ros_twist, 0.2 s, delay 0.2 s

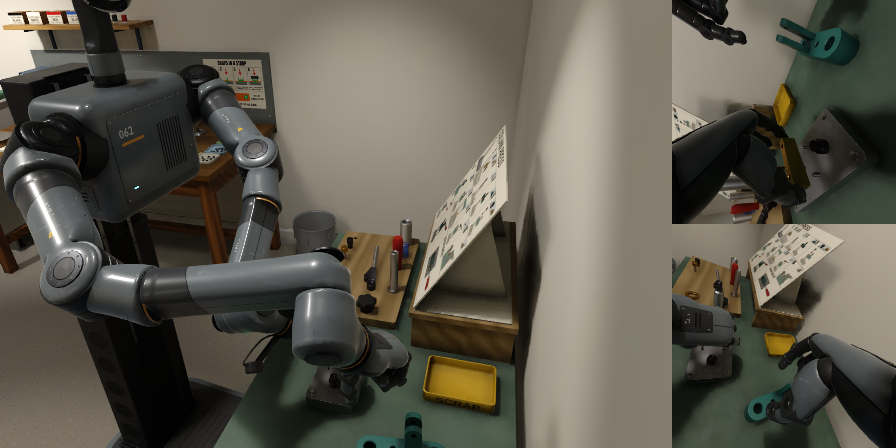R 683 -241 172, -12 5 -99, 50 86 -2, 32, tips 17 13 123, 27 80 125, 6 44 75, -13 40 67. L 568 -101 77, -5 55 -83, -98 -19 -7, 48, tips 17 -2 124, 27 -88 125, 6 -45 64, -14 -43 56. Base. Camera 866 -736 742, -36 80 -48, 92 39 -4

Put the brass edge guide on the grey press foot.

right_twist: {linear: {x: 0.000, y: 0.000, z: 0.000}, angular: {x: 0.00, y: 0.00, z: 0.00}}
right_gripper: {position: 0.033}
right_thumb: {thumb_x: 0.000, thumb_y: 0.000, thumb_z: 0.000}
right_index: {index_x: 0.000, index_y: 0.000, index_z: 0.000}
right_middle: {middle_x: 0.000, middle_y: 0.000, middle_z: 0.000}
right_ring: {ring_x: 0.000, ring_y: 0.000, ring_z: 0.000}
left_twist: {linear: {x: 0.001, y: -0.001, z: -0.010}, angular: {x: 0.00, y: 0.00, z: 0.00}}
left_gripper: {position: 0.033}
left_thumb: {thumb_x: 0.000, thumb_y: 0.000, thumb_z: 0.000}
left_index: {index_x: 0.000, index_y: 0.000, index_z: 0.000}
left_middle: {middle_x: 0.000, middle_y: 0.000, middle_z: 0.000}
left_ring: {ring_x: 0.000, ring_y: 0.000, ring_z: 0.000}
cmd_vel: {linear: {x: 0.000, y: 0.000}, angular: {z: 0.00}}
